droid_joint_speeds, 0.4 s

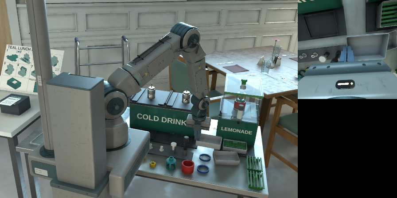R joints 39 55 5 105 9 11 -45, 500 -276 798, 18 0 -98, 1 -100 0, 2. Torso joints 598. Base. Camera -857 -427 1620, 87 26 -42, 30 -95 3

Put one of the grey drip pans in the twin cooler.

[-0.53, 0.06, -0.10, -0.09, 0.11, 0.00, 0.32, 1.00, 0.000, 0.000, 0.000, 0.000]
